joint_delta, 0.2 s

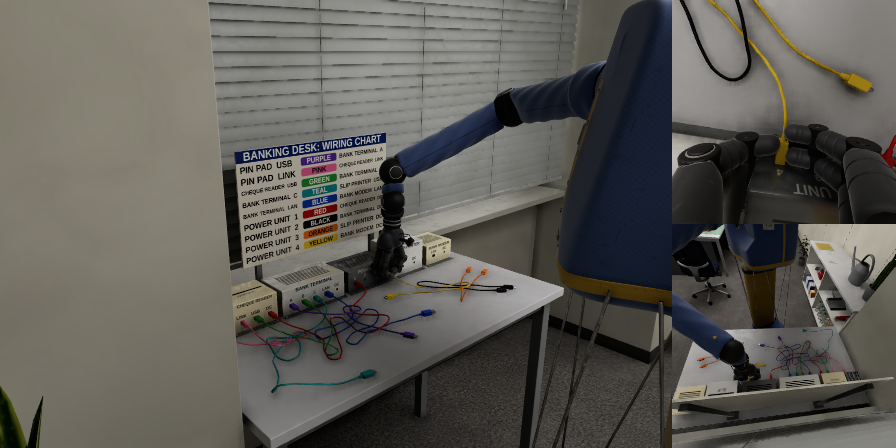R joints 77 57 -106 92 -62 -9 51, 717 -476 28, 3 1 -100, 30 95 1, 4, tips 0 -16 158, 15 9 160, -15 12 160. Torso joints 859. Camera 118 1081 721, 44 -85 -29, -89 -45 -2

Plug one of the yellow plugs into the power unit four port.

R500500501499500501499501t500498499i500507500m500504499
